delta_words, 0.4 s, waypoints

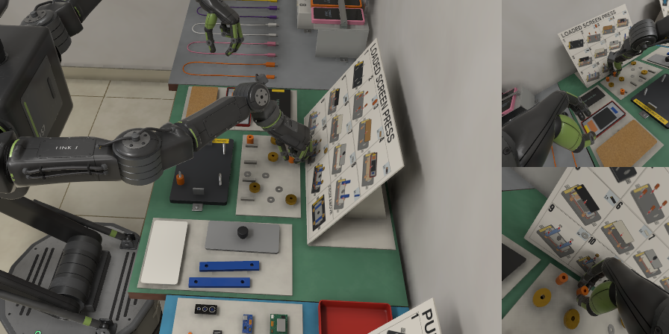R 111 913 902, 0 100 0, 100 0 -6, 9, tips 15 33 124, 24 57 126, 6 57 125, -10 40 60, -21 39 55. L -73 776 1168, -9 95 -32, -97 -1 25, 29, tips 15 -25 124, 23 -68 125, 6 -68 125, -10 -40 67, -22 -39 60. Base. Camera 934, 1 73 69, 100 -1 0

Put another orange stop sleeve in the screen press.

R left 1 up 22 close 9t501510497i499494498m500495497r500501497l500501498 L right 0 close 1t500500500i500500500m500500500r500500500l500500500 B500500500
